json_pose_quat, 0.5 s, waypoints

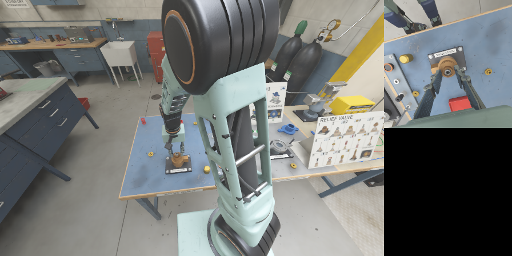R 384 162 1002, 0 0 -100, -1 100 0, 39. Base. Camera 1 126 1576, 69 -8 -72, -11 -99 0
{"arm": {"position": [0.384, 0.162, 1.002], "rotation": [0.002, 0.007, -1.000, 0.000], "gripper": 0.039}, "base": [0.000, 0.000, 0.000]}

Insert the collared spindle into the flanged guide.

{"arm": {"position": [0.403, 0.132, 1.039], "rotation": [-0.001, -0.001, -1.000, -0.002]}}
